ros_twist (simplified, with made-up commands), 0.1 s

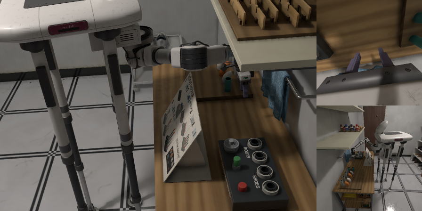R 695 -112 151, 11 -3 -99, 21 98 -1, 53. Base. Camera 47 -1393 1091, 15 80 -58, 97 -23 -7

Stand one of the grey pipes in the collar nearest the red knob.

twist: {linear: {x: 0.079, y: 0.225, z: 0.019}, angular: {x: -0.01, y: -0.13, z: 0.00}}
gripper: {position: 0.053}
cmd_vel: {linear: {x: 0.000, y: 0.000}, angular: {z: 0.00}}
